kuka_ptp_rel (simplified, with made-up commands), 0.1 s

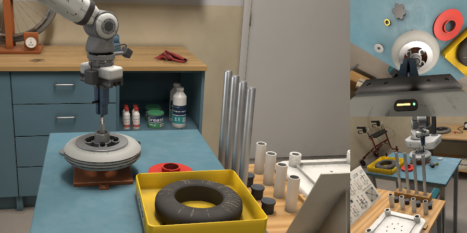R joints -29 28 94 0 58 166, 547 271 168, 0 0 -100, 67 -74 0, 5. Torso joints 489. Base. Camera 511 -932 534, 18 94 -30, 98 -18 4

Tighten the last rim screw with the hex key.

PTP_REL {A1 0.00, A2 0.02, A3 -0.10, A4 0.05, A5 0.11, A6 -11.33}
GRIP(0.0)
